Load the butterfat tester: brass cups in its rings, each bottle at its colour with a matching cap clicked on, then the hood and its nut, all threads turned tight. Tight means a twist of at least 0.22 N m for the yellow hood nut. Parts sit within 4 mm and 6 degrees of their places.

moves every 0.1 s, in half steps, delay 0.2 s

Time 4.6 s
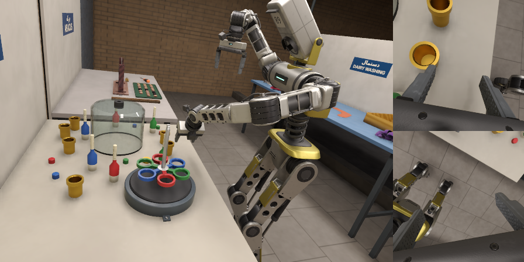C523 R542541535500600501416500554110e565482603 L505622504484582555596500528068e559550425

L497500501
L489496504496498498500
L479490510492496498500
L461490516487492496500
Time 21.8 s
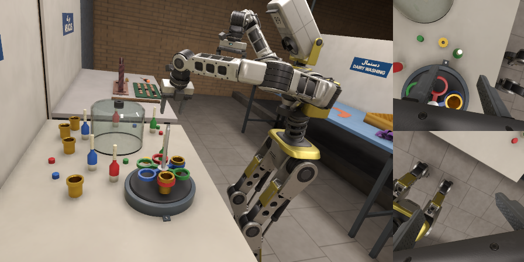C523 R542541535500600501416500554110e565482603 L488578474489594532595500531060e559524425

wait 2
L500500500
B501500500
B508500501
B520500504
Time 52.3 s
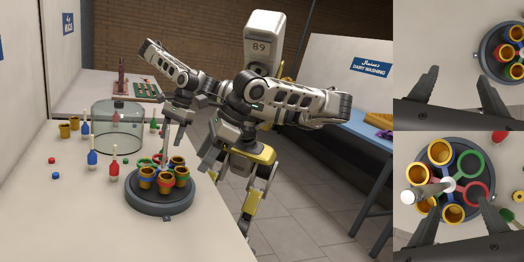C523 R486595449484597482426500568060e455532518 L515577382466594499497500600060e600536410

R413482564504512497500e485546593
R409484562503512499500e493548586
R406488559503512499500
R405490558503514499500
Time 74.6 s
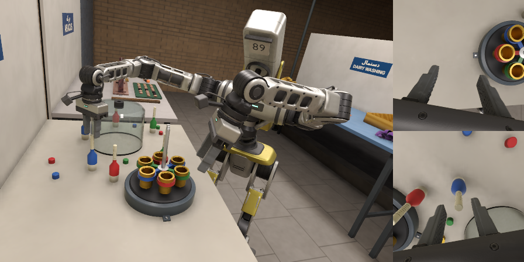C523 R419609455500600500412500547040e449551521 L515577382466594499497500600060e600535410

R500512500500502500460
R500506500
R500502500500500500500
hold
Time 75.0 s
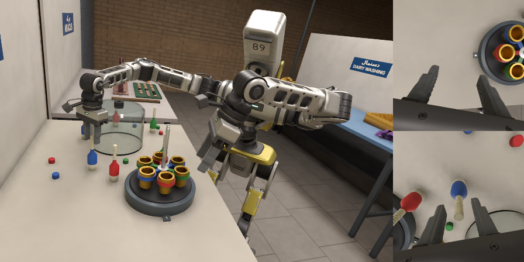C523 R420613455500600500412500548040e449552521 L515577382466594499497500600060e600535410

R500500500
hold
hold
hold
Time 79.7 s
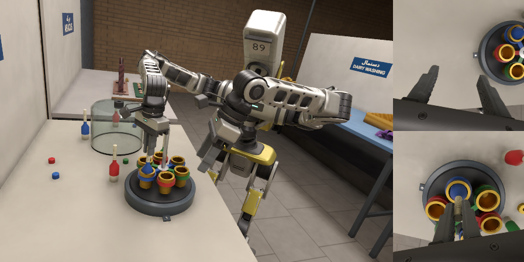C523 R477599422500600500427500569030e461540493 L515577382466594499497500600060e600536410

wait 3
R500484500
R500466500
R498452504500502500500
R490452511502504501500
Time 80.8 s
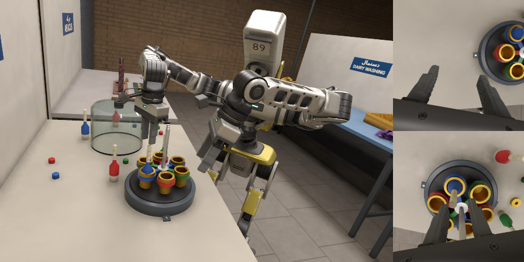C523 R472588427500600499431500572030e459536500 L515577382466594499497500600060e600536410

R418506571500516500500e473514573
R416506570500516500510e478518572
R416506570502514501500
R416504570501514503500
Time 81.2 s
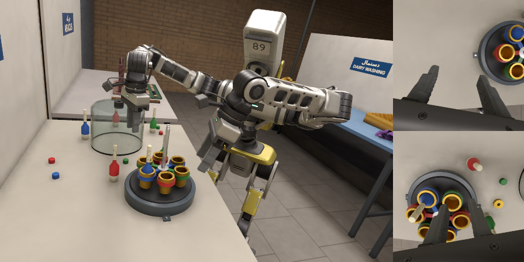C523 R455588442499600499440500580031e453538516 L515577382466594499497500600060e600536410

R417504568500514500500
R417502568500512500500
R416502570502512501500
R416502570502512501500
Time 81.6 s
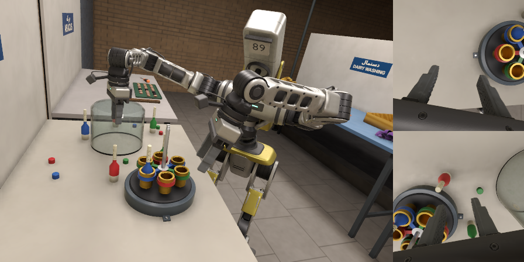C523 R437588457499600499449500586040e450544529 L515577382466594499497500600060e600536410

R419502569501510498500e500512536
R419502569501510498500e501510530
R422504573502510501500e501510525
R423506576502510501500
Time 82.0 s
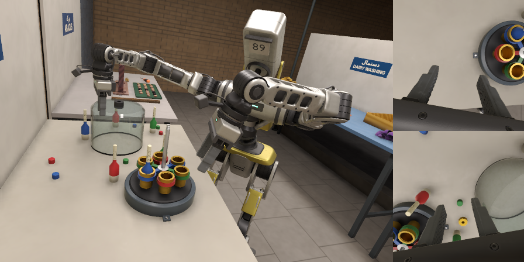C523 R419589472500600499456500590040e450547537 L515577382466594499497500600060e600535410

R426508577500510500500
R429512581500508500500
R436520584500508500500
R442526585502508501500
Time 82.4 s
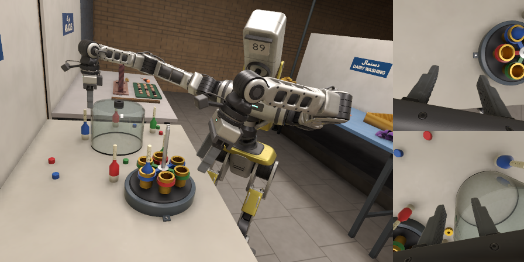C523 R402590489500600500463500593040e450550542 L515577382466594499497500600060e600536410

R451534585502508501500
R463538580502508501500
R476532562499506502500
R486522538499504502500
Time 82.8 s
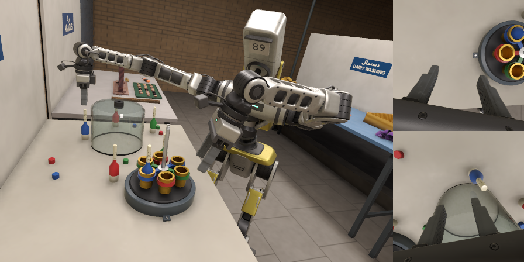C523 R390597508501600500469500595040e450554546 L515577382466594499497500600060e600536410

R493510519
hold
R500500500
hold
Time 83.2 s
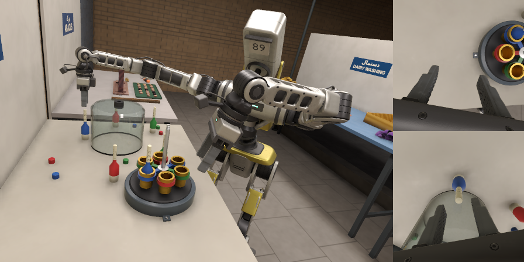C523 R388601515500600500471500596040e451556549 L515577382466594499497500600060e600536410

R501502498
R501512498
R501524498
R500536500
R500544500
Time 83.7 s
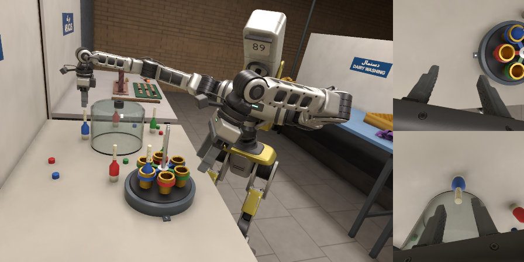C523 R388603515500600500471500596040e451557549 L515577382466594499497500600060e600536410

R500540500
R500532500
R500520500
R500512500500500500460
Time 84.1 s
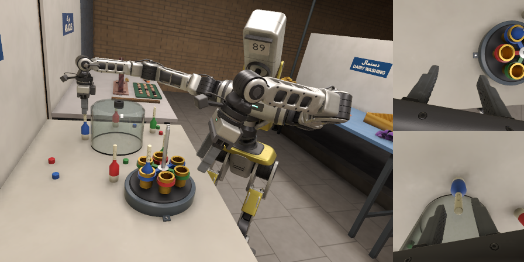C523 R388611515500600500471500596040e451558550 L515577382466594499497500600060e600536410

R500506500
hold
R500502500
hold
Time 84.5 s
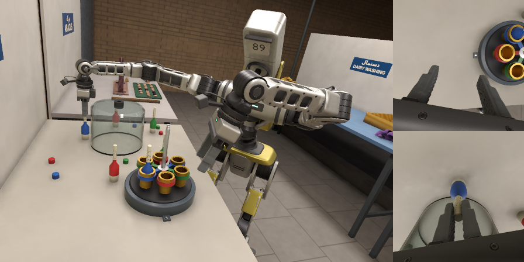C523 R388613515500600500471500596012e451559550 L515577382466594499497500600060e600535410

hold
R500488500
R500474496
R500470478500502500500
R502474456e492476467
R509480428500504500500
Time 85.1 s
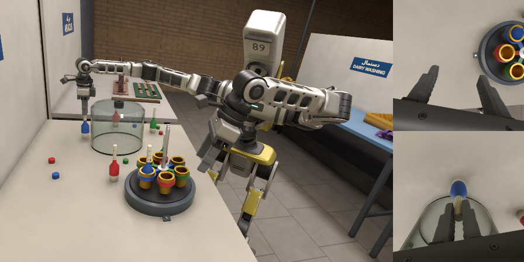C523 R388610514500600500471500596012e451558548 L515577382466594499497500600060e600536410

R517482410500506500500
R534484405500506500500
R548480408500508500500
R560476416500508500500
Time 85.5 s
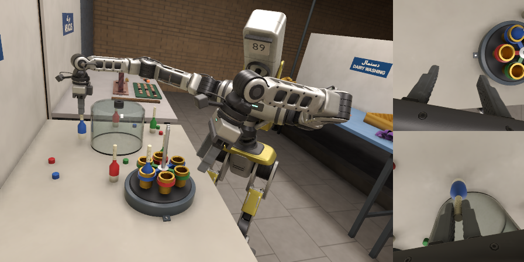C523 R390606498500600500475500597012e449553539 L515577382466594499497500600060e600535410

R567472424498508499500
R575470434498508499500
R581466440500508500500
R585464446500506500500e504476496
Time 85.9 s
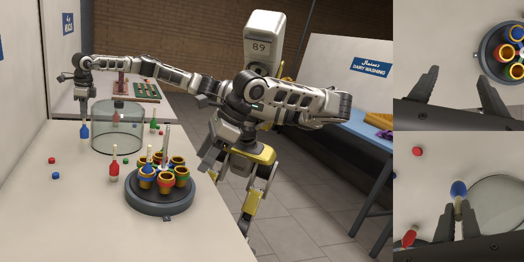C523 R404601480500600500481500598012e449550536 L515577382466594499497500600060e600535410

R587464451498506499500e504476493
R590466458499506497500
R593466461501504498500
R593466466500504500500
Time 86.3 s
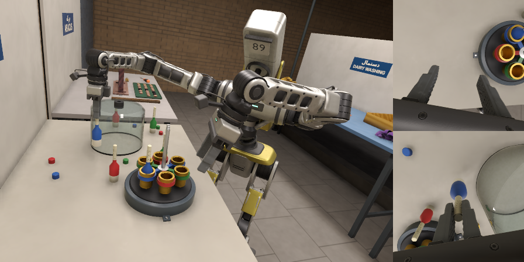C523 R423593469499600500486500599012e450546535 L515577382466594499497500600060e600536410

R596466469
R596466472
R598470473e507472477
R599472475e509468473
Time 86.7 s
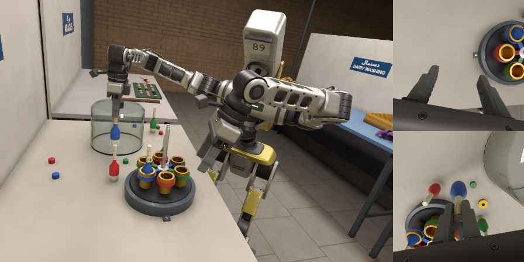C523 R444586461499600500488500599012e451542532 L515577382466594499497500600060e600535410

R601474476501498498500e511468470
R601478476501496498500e513468464
R601482476501494498500e515468461
R603488477498492499500e517470457
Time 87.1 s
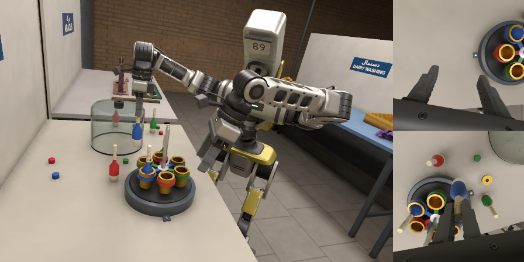C523 R466580456499600500487500599012e453535525 L515577382466594499497500600060e600535410

R603496477498490499500e519472452
R596504476501486498500e524472447
R588510475501484498500
R566512479500486500500
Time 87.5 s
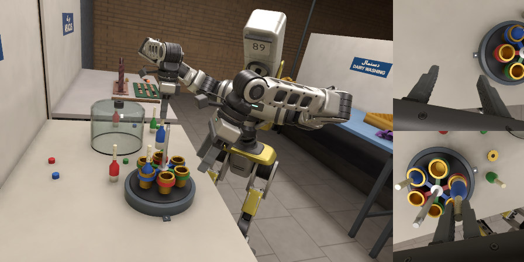C523 R488578451499600500480500598012e458528514 L515577382466594499497500600060e600535410

R543512485498490499500
R519508494
R505502498
hold
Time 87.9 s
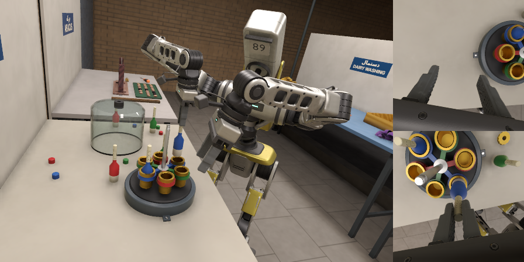C523 R501580447500600500471500596012e461526507 L515577382466594499497500600060e600535410

hold
R497506501
R497514501
R497520501
R497522501
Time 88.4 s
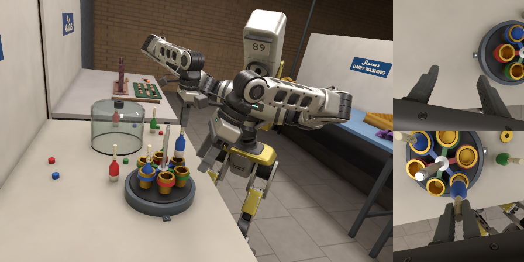C523 R501581447500600500471500596012e460527507 L515577382466594499497500600060e600535410

R500530500
R502536501
R500542500
R500544500
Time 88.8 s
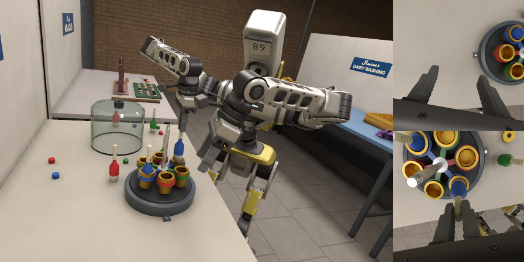C523 R500587447500600500472500596012e459529507 L515577382466594499497500600060e600535410

R500540500
R500530500
R500520500
R500510500502500501518
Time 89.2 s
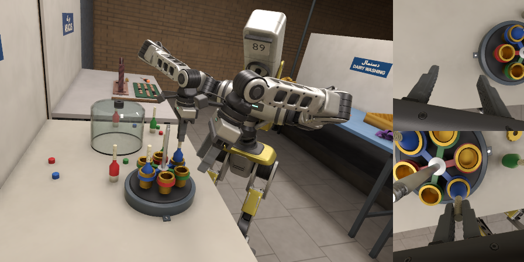C523 R500596447500600500472500596012e458533505 L515577382466594499497500600060e600535410

R500504500
R500502500500500500500
hold
hold
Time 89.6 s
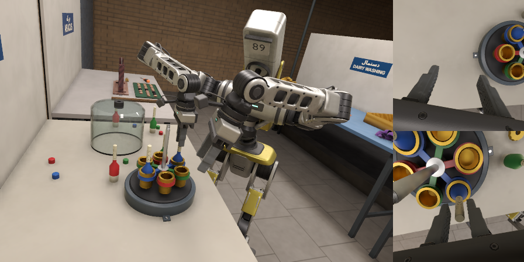C523 R500598447500600500472500596030e458533505 L515577382466594499497500600060e600535410

hold
hold
R500482500
R500464500 L498500504
R495452502500498500500 L497502519499504502500
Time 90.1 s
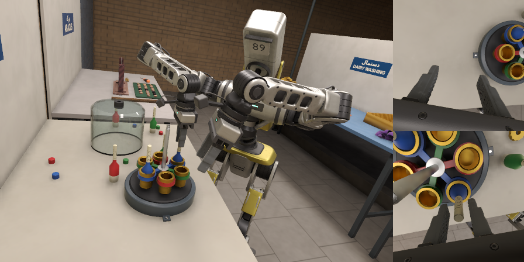C523 R500598447500600500471500596030e458533505 L515577382466594499497500600060e600535410

R487448503499494502500e505478518 L492504539500508504500
R460456505497486505500 L485506566501514507500
R430466506497476510500 L480510590500520509500
R411476500496470512500 L477512605501522512500
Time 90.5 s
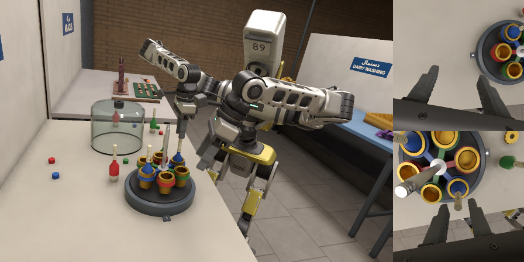C523 R498588448499600499468500595030e458529509 L513578388464593500501500600060e602535409

R403480492494468513500 L475512610503522513500
R401482480493468514500 L475510610503522513500
R399484470491466513500 L472512611503524513480
R401484460491466513500 L470516610505524513500
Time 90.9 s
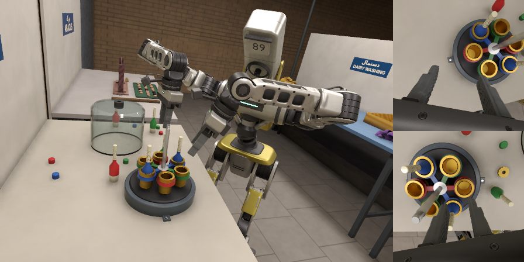C523 R479582447491599494448500585030e455533516 L508580411456590507517501599060e604535409

R405482453489466513500e497506501 L468518609505522513500
R409482450488466512500e499504497 L467520608506522514500
R414484453488468512500e497508496 L465524608506524514500
R420492463488468512500e496512500 L462528604507524512500
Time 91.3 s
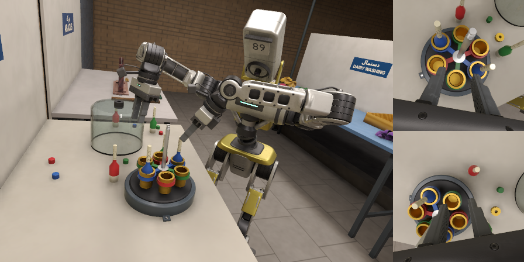C523 R457579438485598484428500569030e454535517 L502584435450585517534501594040e599537410

R430496474488470510500 L462532604507524512500
R449500486490478506500 L460534603507526512500
R470502494494484504500 L459534600507526512500
R485502499 L459534596508524511500
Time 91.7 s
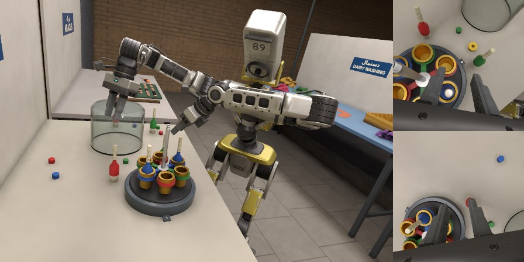C523 R441577431483595473414500552030e453538517 L493590458446578531550500586040e587543412

L465534590508524511500
L473526569505520507500
L482516545504512504500
L491506522503506504500
